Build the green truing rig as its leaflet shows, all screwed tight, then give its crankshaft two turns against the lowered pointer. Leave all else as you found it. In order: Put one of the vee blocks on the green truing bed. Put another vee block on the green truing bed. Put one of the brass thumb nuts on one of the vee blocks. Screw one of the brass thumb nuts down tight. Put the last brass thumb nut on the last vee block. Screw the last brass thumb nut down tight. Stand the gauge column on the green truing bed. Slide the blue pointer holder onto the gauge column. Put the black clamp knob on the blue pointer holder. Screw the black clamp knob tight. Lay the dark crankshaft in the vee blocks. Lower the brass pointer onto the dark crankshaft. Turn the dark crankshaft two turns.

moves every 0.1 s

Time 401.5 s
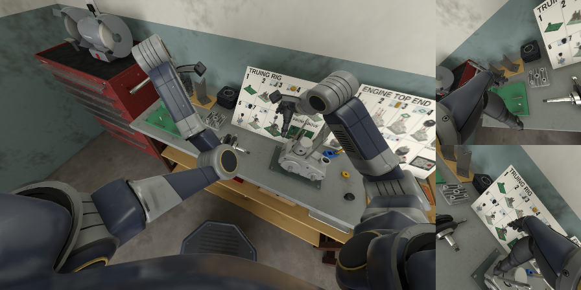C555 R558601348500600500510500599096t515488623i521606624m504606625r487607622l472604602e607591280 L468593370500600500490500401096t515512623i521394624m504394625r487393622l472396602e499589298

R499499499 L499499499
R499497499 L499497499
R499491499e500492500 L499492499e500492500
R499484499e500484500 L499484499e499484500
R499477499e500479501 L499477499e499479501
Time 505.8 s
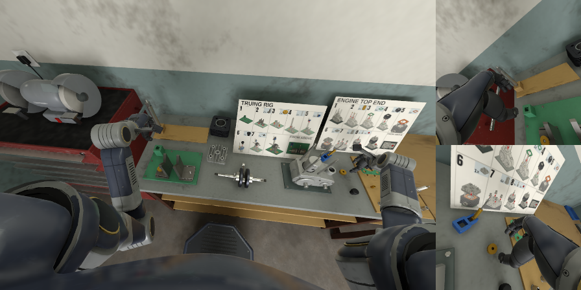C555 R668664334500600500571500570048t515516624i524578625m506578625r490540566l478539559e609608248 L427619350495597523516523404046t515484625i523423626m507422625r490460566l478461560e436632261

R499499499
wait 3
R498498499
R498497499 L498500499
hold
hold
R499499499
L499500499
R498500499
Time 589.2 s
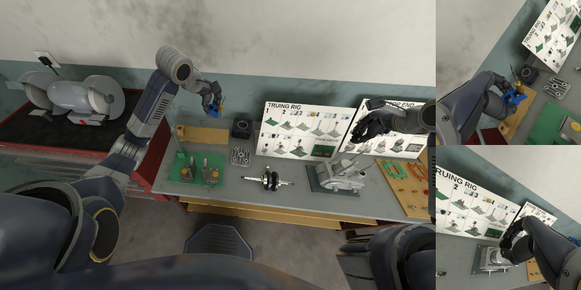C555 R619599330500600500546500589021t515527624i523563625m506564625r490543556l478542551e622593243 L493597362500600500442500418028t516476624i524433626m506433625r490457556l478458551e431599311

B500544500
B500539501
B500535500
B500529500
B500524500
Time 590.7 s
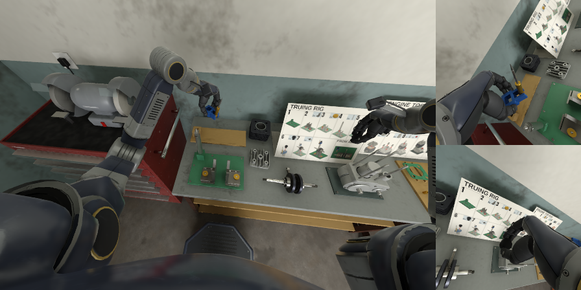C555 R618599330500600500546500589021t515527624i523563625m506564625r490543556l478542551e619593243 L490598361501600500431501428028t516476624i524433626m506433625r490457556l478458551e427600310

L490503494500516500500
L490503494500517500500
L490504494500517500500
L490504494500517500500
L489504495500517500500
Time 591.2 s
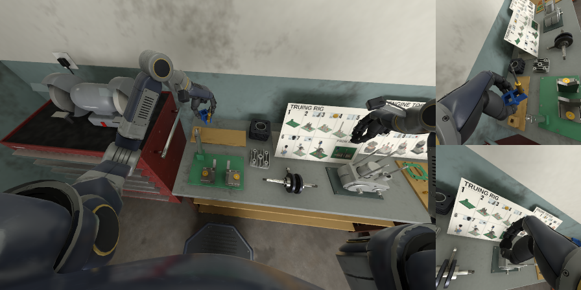C555 R618599330500600500546500589021t515527624i523563625m506564625r490543556l478542551e619593243 L485601358500600501411500454028t516476624i524433626m506433625r490457556l478458551e423602307

L489504495500517500500
L490504494499517499500
L490503494499517500500
L490503494500517500500
L490503494500517500500
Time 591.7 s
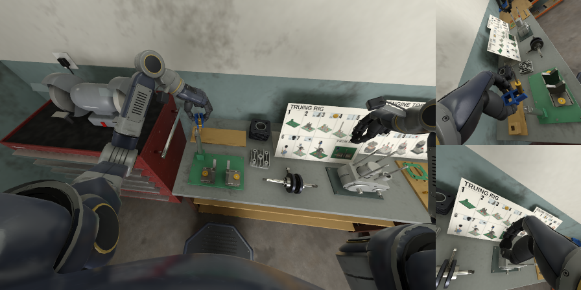C555 R618599330500600500546500589021t515527624i523563625m506564625r490543556l478542551e619593243 L480604356501600500401501485028t516476624i524433626m506433625r490457556l478458551e421602306

L490504494500517500500e494495501
L491506495500515500500e490492501
L492509496500513500500e489493499
L494512497500509500500t502471490i497518494m500511496e494498498
L496512498499505500500
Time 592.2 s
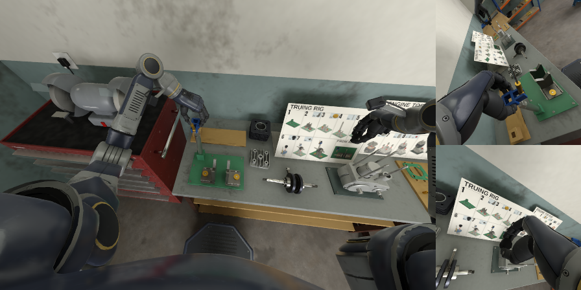C555 R618599330500600500546500589021t515527624i523563625m506564625r490543556l478542551e619593243 L476609354500600500400500509028t515476624i524433626m506433625r490457556l478458551e417600306

L498510498
L499507498500501500500
hold
hold
hold
L499500499499499500500
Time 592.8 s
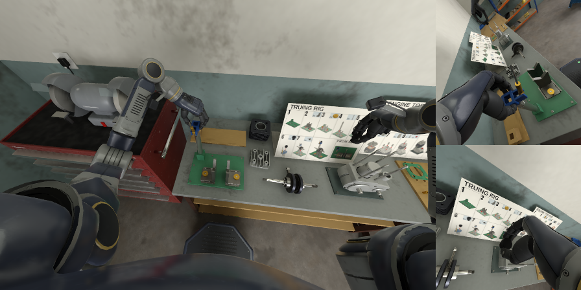C555 R618599330500600500546500589021t515527624i523563625m506564625r490543556l478542551e619593243 L476612354500600500401501511028t515476624i523433626m506432625r490457556l478458551e417601305

L499502500497498499500
L499504500496498499500
L499504499497499499500
L499504499
L499504499
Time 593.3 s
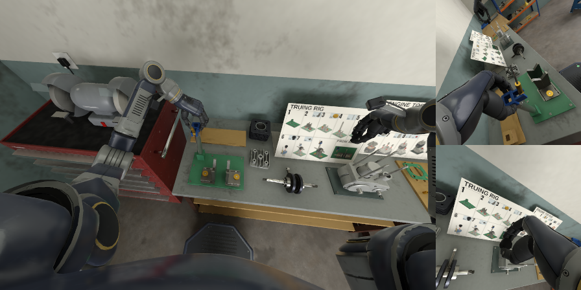C555 R618599330500600500546500589021t515527624i523563625m506564625r490543556l478542551e619593243 L476615354502600495400502508028t515476624i523433626m506432625r490457556l478458551e417602304

L499505499
L499504499
L499504499
L499504499
L500505498
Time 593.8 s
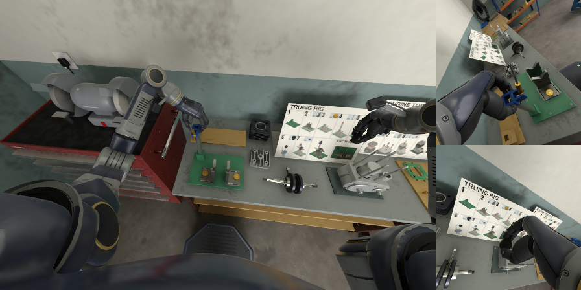C555 R618599330500600500546500589021t515527624i523563625m506564625r490543556l478542551e619593243 L476618354502600495400502508028t515476624i523433626m506432625r490457556l478458551e418604303

L500505498t504471490
L499504499
L499504499
L499504499
L499504499
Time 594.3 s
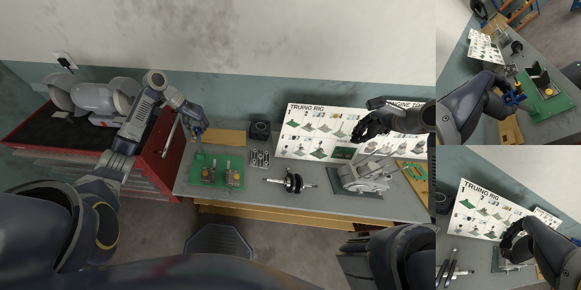C555 R618599330500600500546500589021t515527624i523563625m506564625r490543556l478542551e619593243 L476621354502600495400502508028t515476624i523433626m506432625r490457556l478458551e418605302

L499504499
L500504499
L500504499
L499504499
L499503499
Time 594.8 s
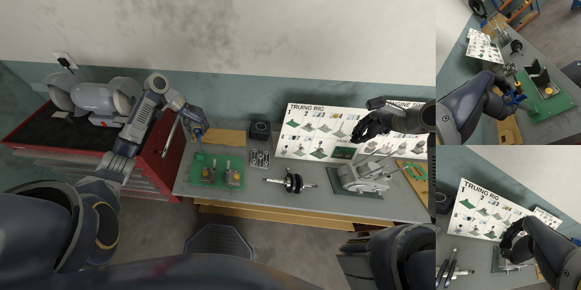C555 R618599330500600500546500589021t515527624i523563625m506564625r490543556l478542551e619593243 L476624354502600495400502508028t515476624i523433626m506432625r490457556l478458551e418606301

L499502499
hold
hold
L499499500
hold
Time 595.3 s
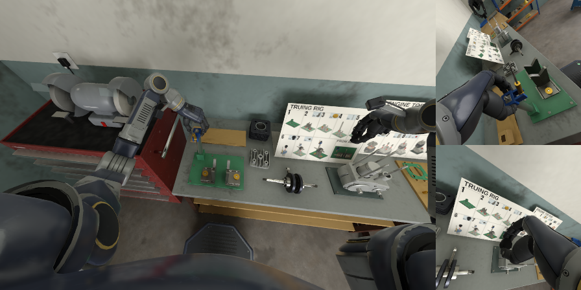C555 R618599330500600500546500589021t515527624i523563625m506564625r490543556l478542551e619593244 L476624354502600495400502508028t515476624i523433626m506432625r490457556l478458551e418606301

hold
hold
L499498499
hold
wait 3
L500500499t503483496i499510498m500507498
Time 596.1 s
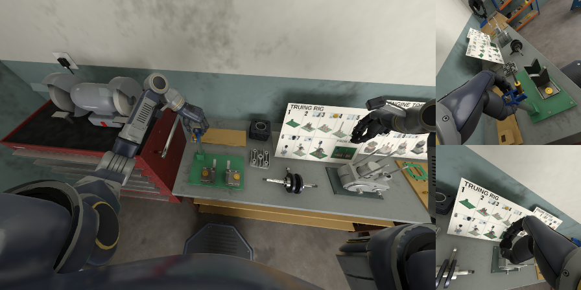C555 R618599330500600500546500589021t515527624i523563625m506564625r490543556l478542551e619593244 L476624354502600495400502508028t515476624i523433626m507432625r490457556l478458551e418606301

L499502498t500498500i500501500m500501500
L499502498t500501500i500499500m500499500
Lt500502500i500498500m500497500
Lt500503500i500496500m500496500
L499501499t500506500i500492500m500493500r500501502l500501501
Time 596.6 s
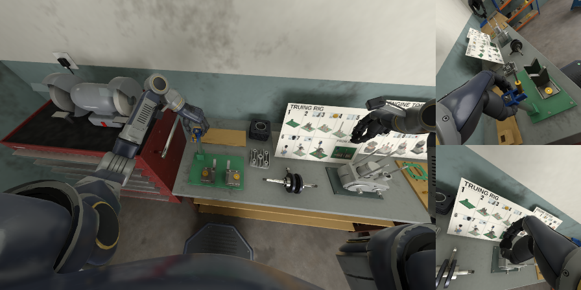C555 R618599330500600500546500589021t515527624i523563625m506564625r490543556l478542551e619593244 L476624354502600495400502508034t516479625i524430626m507429625r490457556l478458551e418607301

Lt500507500i500492499m500494500r500502504l500502504
Lt500504500i500495499r500503505l501503504
Lr500501506l501501505
Lt500499500
Lr500500504l500500503
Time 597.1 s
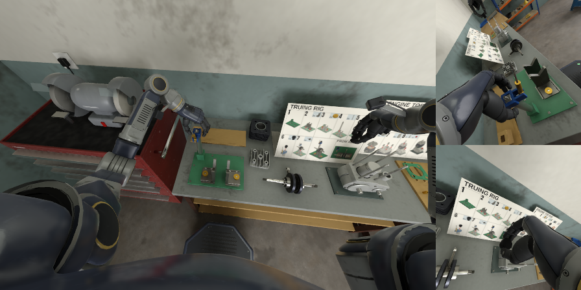C555 R618599330500600500546500589021t515527624i523563625m506564625r490543556l478542551e619593244 L476624354502600495400502508047t515484625i524423625m507423625r490459563l479461557e418607301

hold
Lr500500502l500500502
hold
Lr500500501
R497499499500499500500 L499498499t500505500i500495500m500494500
R493499500500497500500 L499494499
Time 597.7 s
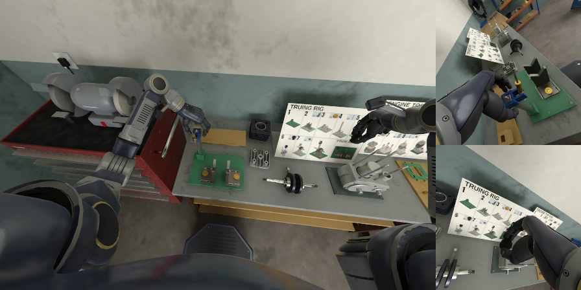C555 R618599330500600500545500589021t515527624i523563625m506564625r490543556l478542551e619593244 L476624354502600495400502508051t515486625i524420625m507420625r490460566l478461559e418607301

R487500501500494500500 L499488500500499500500
R479500503500490500500 L499481500
R472500504500487500500 L497477500500498500500
R467500505500485500500 L494479500500495499500
R464501505500483500500e499500509 L490484499501491498500
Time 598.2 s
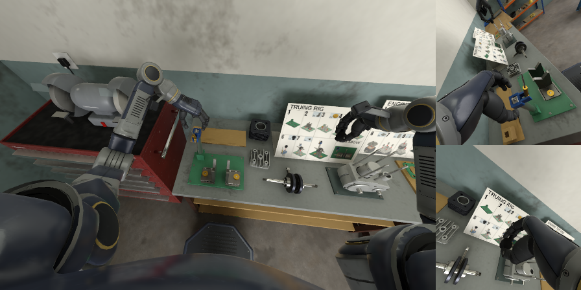C555 R604600332500600500524500597021t515527624i523563625m506564625r490543556l478542551e618594247 L474614354503600495400503502056t515488625i524418625m507417625r490460566l478461559e417603303

R463501505500482500500e499499510 L486492498501487498500
R463500505500482500500e499500512 L484498497501484498500
R463500506501482500500e498501514 L483501497501483499500
R464500506501482500500e498500515 L483502498501483499500
R464501505500483501500 L483502498501483498500
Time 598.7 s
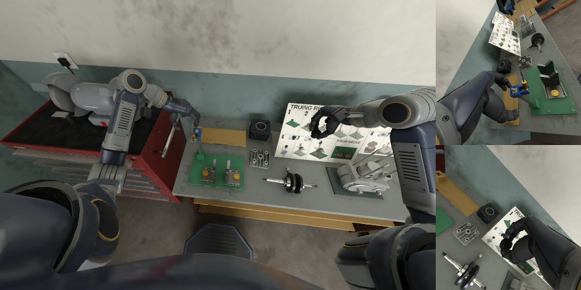C555 R584600336500600500489500599021t515527624i523563625m506564625r490543556l478542551e618594253 L466613354507600499404506471056t515488625i524418625m507417625r490460566l478461559e413609295

R464501505500483501500 L483502497501483498500
R464501506500482500500 L483502497501482498500
R464501506500482500500 L484502497501482498500
R464501505500483500500 L484502497502483499500
R465500505500483500500e495495521 L484502497502483500500
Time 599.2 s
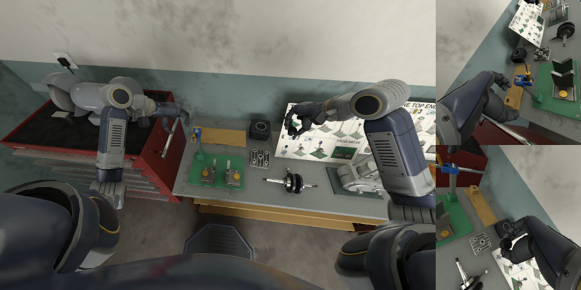C555 R564601339500600500457500590021t515527624i523563625m506564625r490543556l478542551e615594264 L457615353510599504420510442056t515488625i524418625m507417625r490460566l478461559e413617284

R465500506500482500500e495494521 L484501497502483499500
R464501506500482501500e492496522 L484502497502483499500e502509483
R464501505500483501500e490497523 L484502497502483499500
R464501505501483500500e489496524 L484502497502483499500
R464501505501482500500 L484502497502482500500
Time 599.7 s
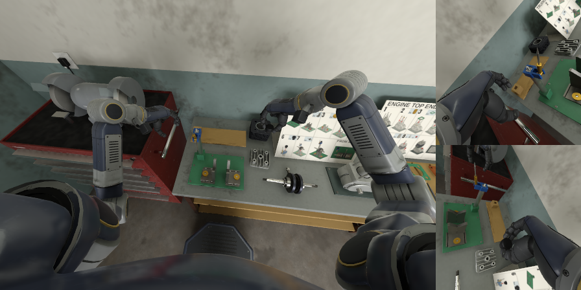C555 R544602343500600500429500571021t515527624i523563625m506564625r490543556l478542551e611591277 L448616352509599511444515419056t515488625i524418625m507417625r490460566l478461559e416622274

R465501506500482500500 L484502497502482500500
R465500506500483500500 L484502497502483500500
R464500505500483501500t501516495i499494498m500492497 L484502497502483500500
R464501505501482501500 L484501497502483500500
R465501505501482500500e480491524 L485502497502483500500
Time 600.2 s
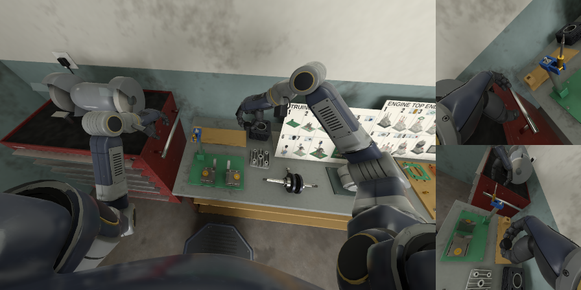C555 R524603346500600500409500542021t515528624i523564625m506565625r490543556l478542551e601588291 L439617351505598517474518405056t515488625i524418625m507417625r490460566l478461559e422627267

R465501505500483500500 L485502497502483501500
R465501506500483501500 L485502497502483501500
R465501505500483501500 L485502497502482501500
R465500505501483500500 L486502497502483501500
R464500505501482500500 L488501497502486501500
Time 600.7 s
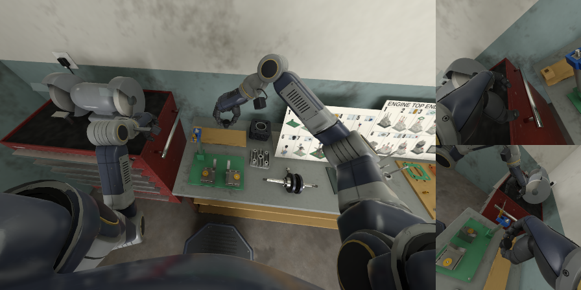C555 R505603350500600500400500510021t515528624i523564625m506565625r490543556l478542551e586583303 L430619350498598522505522403056t515488625i524418625m507417625r490460566l478461559e429630261

R464501505500482500500e467488519 L490501498502489500500
R465501505500483500500e466486517 L493501498501492500500
R465501506501483501500 L497500498500495501500
R465501506501483501500
R467502505500483500500
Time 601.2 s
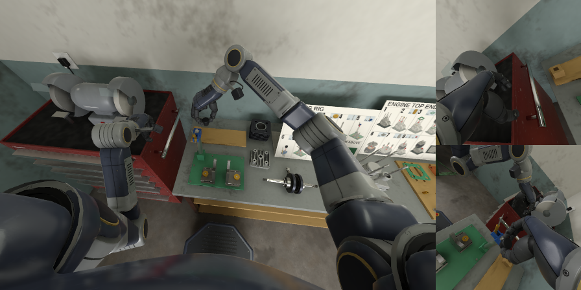C555 R485605353500600500403500476021t515528624i523564625m506565625r490543556l478542551e565577312 L428619350495597522516523404056t515488625i524418625m507417625r490460566l478461559e432631260

R471505504500485500500 L500499499
R478508502501489500500
R486511501501493500500
R494511500501496500500
R499509499
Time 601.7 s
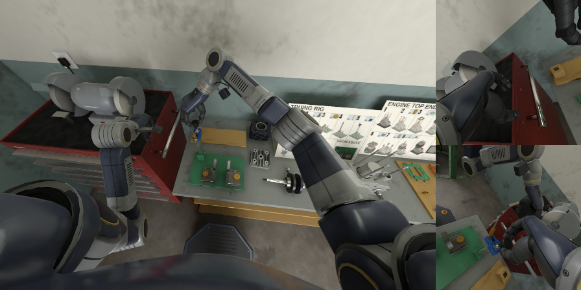C555 R476610355500600500408500461021t515528624i523564625m506565625r490543556l478542551e550574314 L428619350495597522515523404056t515488625i524418625m507417625r490460566l478461559e432631260

R501505499
R501502499
hold
hold
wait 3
R502498498 L503500499
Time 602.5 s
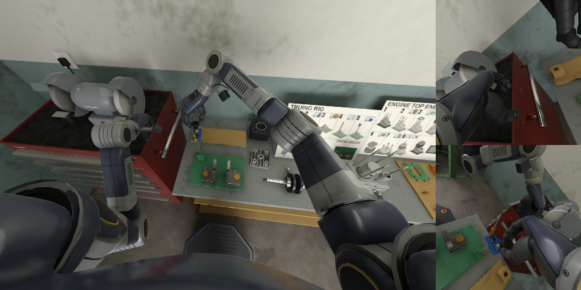C555 R476611355500600500408500461021t515528624i523564625m506565625r490543556l478542551e550574314 L428619350495597522515523404056t515488625i524418625m507417625r490460566l478461559e432631260

hold
R502499498 L502499498
hold
hold
hold
R502501498
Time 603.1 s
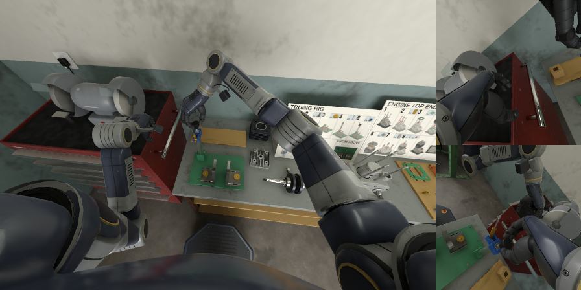C555 R476611355500600500408500461021t515528624i523564625m506565625r490543556l478542551e550575314 L428619350495597522515523404056t515488625i524418625m507417625r490460566l478461559e432631260

R502503497
R502504497
R501504497
R501504498
R501504498 L501499499
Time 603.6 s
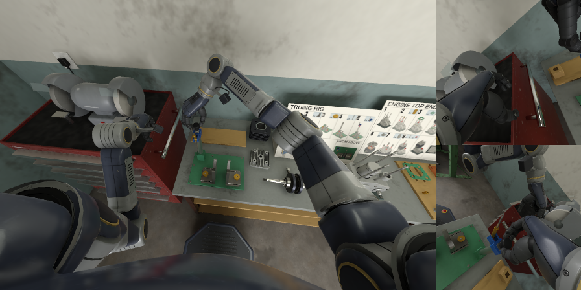C555 R476613354500600500408500461021t515528624i523564625m506565625r490543556l478542551e551576314 L428619350495597522515523404056t515488625i524418625m507417625r490460566l478461559e432631260

R501503498
R501503499
R501504499
R501504498
hold
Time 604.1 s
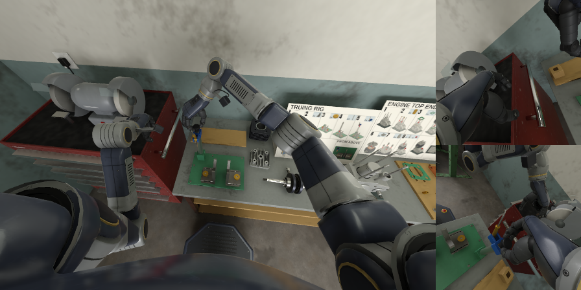C555 R476615354500600500408500461021t515528624i523563625m506565625r490543556l478542551e551577313 L428619350495597522515523404056t515488625i524418625m507417625r490460566l478461559e432631260

hold
R502501499500511500500t501511498i500496499m500494498e514503499
R501501499500524500500t500503500i500499500m500498500
R502501498500536500500t500501500m500499500
R502501499500544500500m500499500
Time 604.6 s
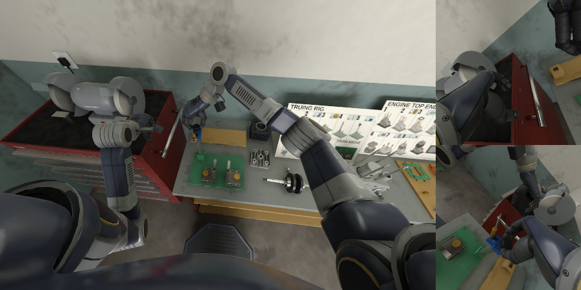C555 R476615354500600500400500493023t514526625i523564625m506565625r490543556l478542551e560581312 L428619350495597522515523404056t515488625i524418625m507417625r490460566l478461559e432631260

R502502498500547500500e521519490
R501502498500549500500e504529488
R501501499500551501500
R502501500500551500500
R502500500500551499500t502502500m500496499
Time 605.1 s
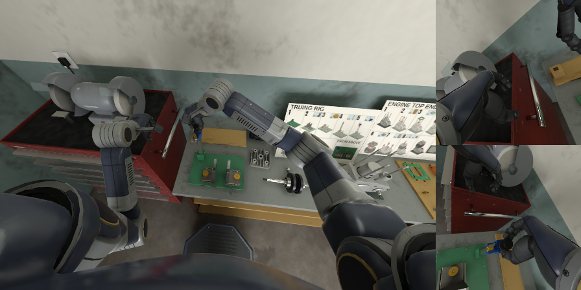C555 R476615354500600500434500575024t514527624i523564625m507567626r490543556l478542551e563590308 L428619350495597522515523404056t515488625i524418625m507417625r490460566l478461559e432631260

R502500499500553499500t501503499m499495498
R502500498501550500500t501503499m499494498
R502500498501540500500i499497499
R503499498500526499500t500497499i499503499m500500498
R502498499500509499500t500496499i499504499
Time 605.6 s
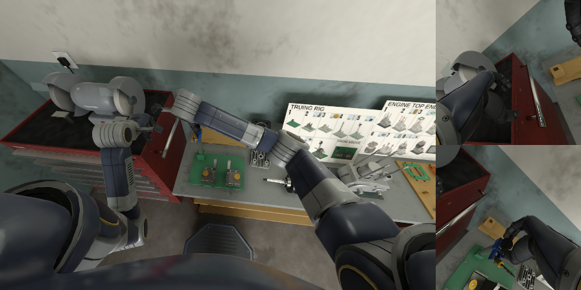C555 R476616354500600500506500600024t516526624i523565625m506567625r490543556l478542551e548589309 L429619350495597522515523404056t515488625i524418625m507417625r490460566l478461559e432631260

R501498500500496499500t499496500i499504500m500501499
R501499499500487500500m500501500
R501499499500476500500t500499501i501502501m500503501r500499502l500499501
R501500499500461500500i501501500r500498506l501497503e531503498
R501500499500451500500t500501500m500502501l501498505
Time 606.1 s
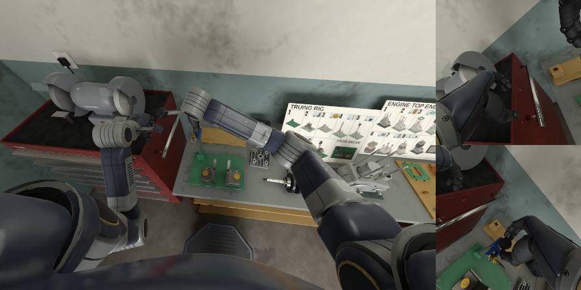C555 R476616355501600500470500595032t515523624i523570625m506569625r490542558l478541552e556590309 L428619350495597522515523404056t515488625i524418625m507417625r490460566l478461559e432631260

R501499499500448501500r500500504l500499503
R501498499500449501500r500500502l500501504e521494500
R501499499500452501500r500500502l500500503
R501499499500453501500r500500502
R500499499500452501500r500500502
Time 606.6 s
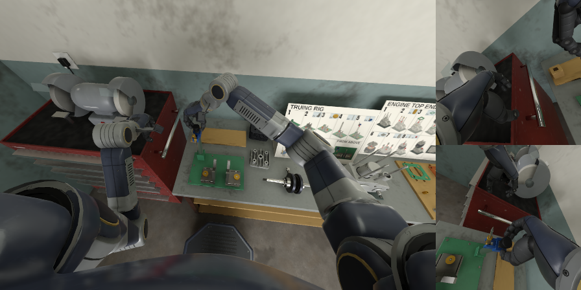C555 R476616355501600500405501532031t515523624i523570625m506570625r490542564l478540558e563588309 L428619350495597522515523404056t515488625i524418625m507417625r490460566l478461559e432631260

R500499499500451500500m500499500r500499502l501499502
R500498499500456501500t500504500i500496500m500495500
R500499499500465501500r500499501
R501499498500485500500i500496500
R501499498500510500500t500499500i500501500m500499500e511503499
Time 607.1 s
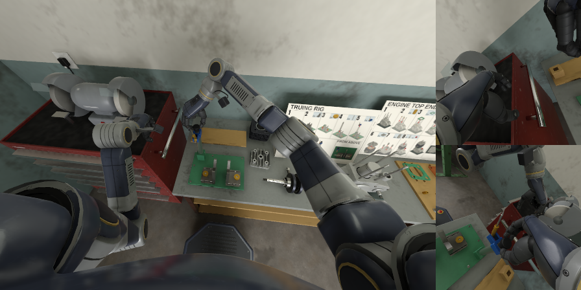C555 R476616355500600500406500466025t515526624i523566625m506566625r490540566l479539560e551580312 L428619350495597522515523404056t515488625i524418625m507417625r490460566l478461559e432631260

R502500498500530500500t501512497i500496499m500495498r500500499l500501499
R503499498500542500500t502523493i499490497m500490496r500500497l500500497
R501499498501548500500t503527491i499487496m499487494e519526488
R499499498501550500500t503523492r500500497l501500497e500535484
R500499499500552500500t504521493m499487495r500500497l501501497e489531485
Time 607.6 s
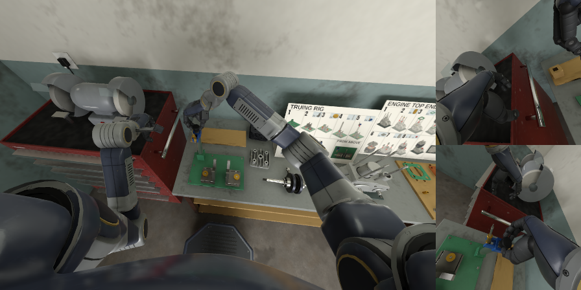C555 R476616354500600500409500541021t514529623i524565625m505565625r490540563l479539557e561593307 L428619350495597522515523404056t515488625i524418625m507417625r490460566l478461559e432631260

R500499499500552500500t504519494i498490497m500489496
R500499499500552500500t503516496i498491498m501490497r500500497l500500498
R501499499500554500500t502514496i498492498m501492497l500500498
R500499499501551499500t502512497i499494499m500494498r500501497l500500498e467491505
R500499499501541499500t502510498i499495499m500495499l500501498e471486507
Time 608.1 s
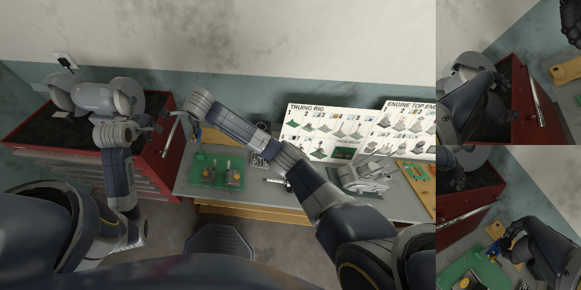C555 R476616355499600500484500599021t515528624i524565625m506564625r490540559l479540553e549596306 L428619350495597522515523404056t515488625i524418625m507417625r490460566l478461559e432631260

R501499499500525499500t501506499i499497499m500497499r500500499l500500499
R501499499500501499500t501502500i500499500m500499500r500499501l500500501
R501499499500478499500t500499500i500501500m500501500
R502500498500460499500t500498500i500502500m500502500
R502500498499450500500t499497499i500503499m500504499e534504498
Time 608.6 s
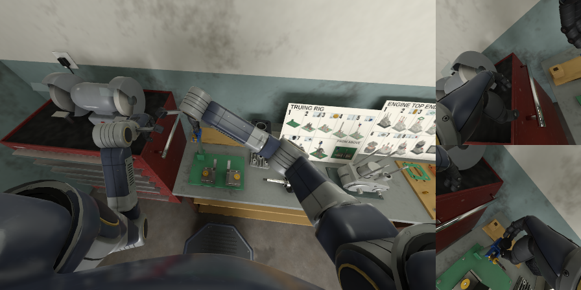C555 R476615355501600500472500596025t515526624i524566625m506566626r491540559l479540553e552596306 L428619350495597522515523404056t515488625i524418625m507417625r490460566l478461559e432631260

R501500499499447500500i500503500
R501499499500448501500t500498500m500503500r500500501l500500501
R501499499500448501500r500500502l500500502
R501499499500448501500r500500503e500483509
R500499499500448501500i500501500r500500504l500500502
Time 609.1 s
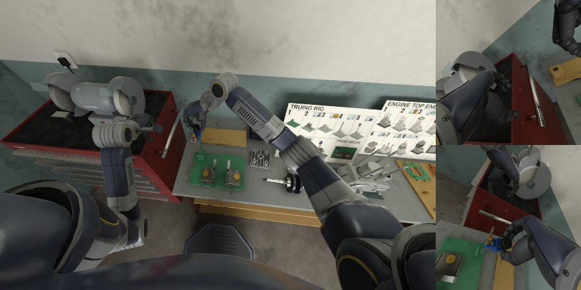C555 R476616355501600500404501529032t515523624i524569625m506570625r491540561l478540555e560592308 L428619350495597522515523404056t515488625i524418625m507417625r490460566l478461559e432631260

R500499499500449501500t500503500i500497500m500497500r499500505l500499505
R500499499499457501500t500505500i500495500m500495500
R500499499500469500500
R501499498500493500500i500499500m500499500
R502499498500516500500t501511497i499495498m500496498r500501498l501500498
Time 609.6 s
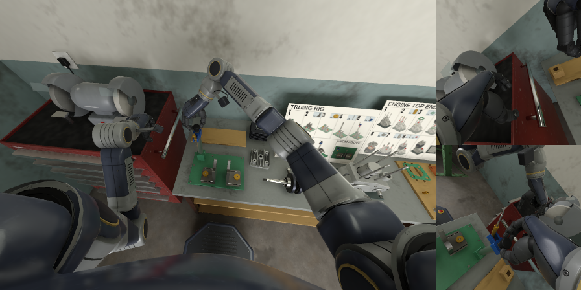C555 R476616355500600500405500468025t515526624i524566626m506566625r490540566l478539560e550583312 L428619350495597522515523404056t515488625i524418625m507417625r490460566l478461559e432631260

R503499498500535500500t502520494i498491497m500492496r500500497e528519493
R502500498501546500500l501501497
R500499498501550500500i499491498m499491497r500500497l501501497e511532484
R500499498500552500500r500500497e496532483
R500499499500554500500l500500498
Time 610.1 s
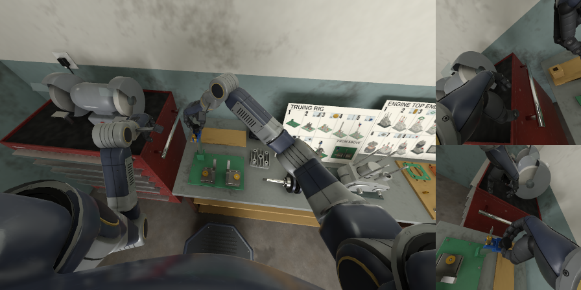C555 R476616354500600500412500548021t514529624i524565625m506565625r490540562l479540556e558597305 L428619350495597522515523404056t515488625i524418625m507417625r490460566l478461559e432631260

R500499499500554500500t503515496m500493498r500501497l500500498
R500499499500554500500t503514497i498493498l500500498
R501499499500555499500t503512497m500495498r500501497l500501498e470493504
R500499499501547499500t503511497i499495498r500501497l500501498e471487507
R500499499501535499500t503509498i499496499m500497499l500501498
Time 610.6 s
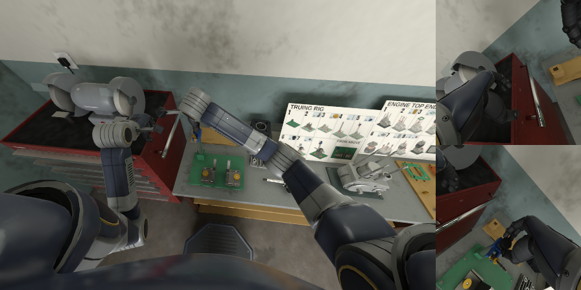C555 R476616355499600500492500600022t514528624i524565625m506565625r490541558l478541552e547597305 L428619350495597522515523404056t515488625i524418625m507417625r490460566l478461559e432631260

R501498499500521499500t502508498
R501498499500508499500i499495499r500501499l500501499
R502499499
Rr500501499
R501499498500500500500
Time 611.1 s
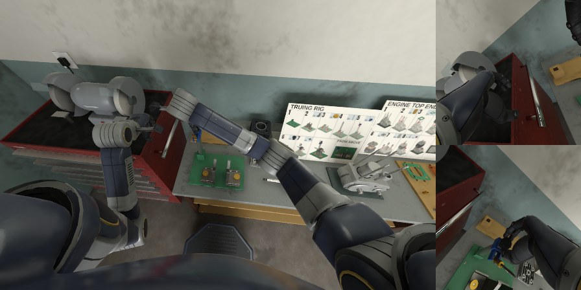C555 R476616355500600500510500599022t515528624i524566625m506565625r490543556l478542551e542595305 L428619350495597522515523404056t515488625i524418625m507417625r490460566l478461559e432631260

Rt501507498i500496499
R501499499500499500500t501503499i500498499m500499499
R501499499500497500500t500499500i500501500m500501500
R501499499500490500500t500498500i500502500m500502500
R501499498500480500500t500497500i500503500m500503500
R501500498500466500500t500497500i500503500m500503500
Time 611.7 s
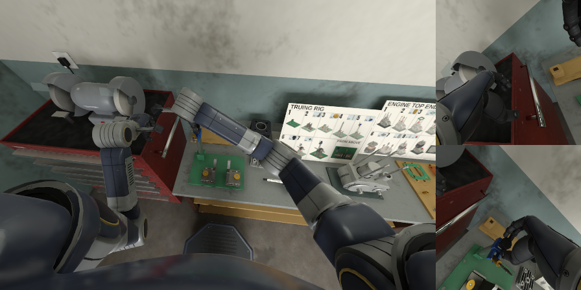C555 R476615355500600500494500600027t515525624i524568625m506567625r490543556l478542551e546596305 L428619350495597522515523404056t515488625i524418625m507417625r490460566l478461559e432631260

R501500499500454500500e532505498
R502499499500448500500m500502500r500499502l500499501
R502499499500447501500r500499504
R501500499499447501500r500498507l501498505
R501499500499448501500l501499503
